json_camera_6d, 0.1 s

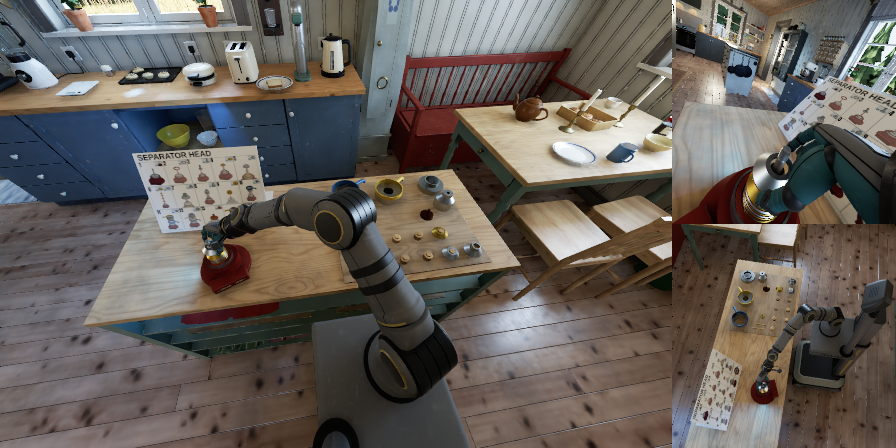R -386 69 697, -38 74 56, -76 -59 27, 35, tips 13 6 104, 13 71 105, 5 37 59. Base. Head -8 52. Camera 724, 0 -62 -79
{"arm": {"position": [-0.386, 0.069, 0.697], "rotation": [-0.524, 0.326, -0.787, -0.764, -0.587, 0.266], "gripper": 0.035, "thumb": [0.013, 0.006, 0.104], "index": [0.013, 0.071, 0.105], "middle": [0.005, 0.037, 0.059]}, "base": [0.000, 0.000, 0.000], "head": [-0.148, 0.908]}

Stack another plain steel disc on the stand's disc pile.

{"arm": {"position": [-0.387, 0.071, 0.699], "rotation": [-0.523, 0.325, -0.788, -0.765, -0.587, 0.266], "gripper": 0.020, "thumb": [0.013, 0.010, 0.104], "index": [0.013, 0.068, 0.105], "middle": [0.005, 0.036, 0.060]}, "base": [0.000, 0.000, 0.000], "head": [-0.148, 0.908]}
